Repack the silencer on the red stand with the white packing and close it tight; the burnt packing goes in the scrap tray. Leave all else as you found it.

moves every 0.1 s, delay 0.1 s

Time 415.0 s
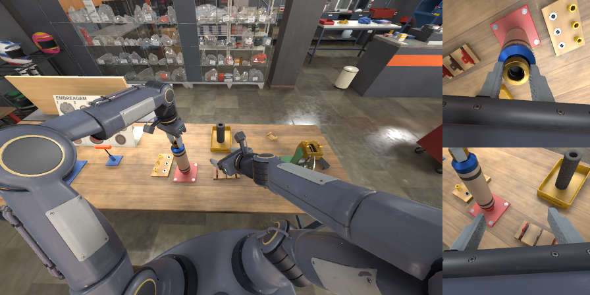C549 R500614341451557566580500559086e552532244 L452616358500600500428500569035e423546286 E488549

L499499499500557501500
L499499499500557501500
L499499499500557501500
L499499499500556500500
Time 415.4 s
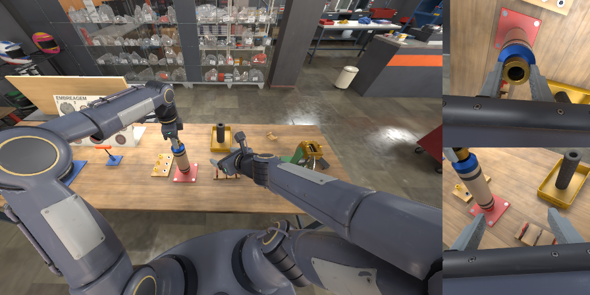C549 R500614341451557566580500559086e552532244 L452617358500600500492500600035e420548287 E488549

L499499499500557500500
L499499499501557500500
L499499499501556500500
L499499499500557500500
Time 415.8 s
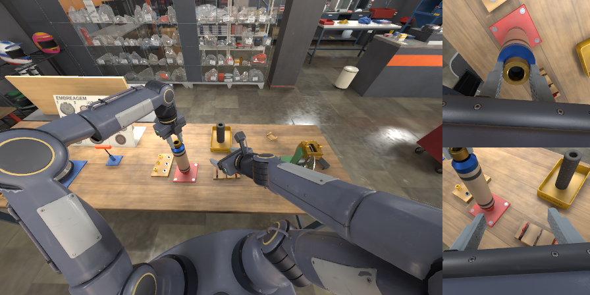C549 R500614341451557566580500559086e552532244 L452617358500600500568500573035e416550288 E488549

L499499499500557500500
L499499499501557500500e488510505
L499499499500550500512
L499499499500530500500
